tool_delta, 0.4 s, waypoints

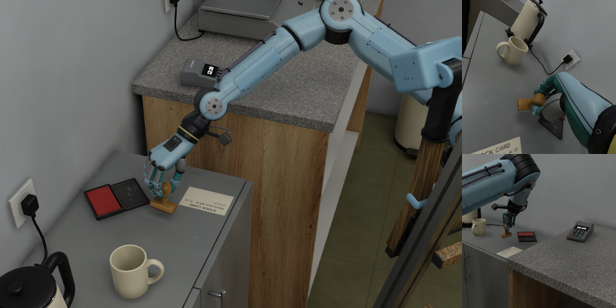R -151 1004 1146, -16 98 -14, -76 -21 -62, 20, tips 15 30 124, 21 65 125, 4 64 125, -12 60 122, -28 62 109. Camera 1103, 1 61 79, 100 -1 0

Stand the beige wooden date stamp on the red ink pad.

R393570504500489552485t501509498i500493498m500498499r500499500l500499500
